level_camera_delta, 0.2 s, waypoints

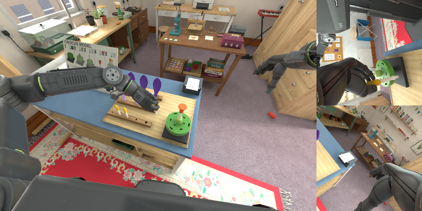R 357 254 308, 0 100 0, 12 0 99, 81, tips 13 -10 103, 18 89 104, 3 90 105, -11 90 102, -24 88 86. L -15 392 310, 58 72 37, -54 -1 84, 10, tips 13 -25 105, 20 -47 105, 6 -49 106, -8 -35 52, -18 -33 47. Base. Head 7 52. Camera 586, 0 79 62, 100 0 0

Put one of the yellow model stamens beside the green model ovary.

R500500500500500500500 L554494469500502500490t500496499i500501500m500503499r500500500l500500501 B500500500 E499500
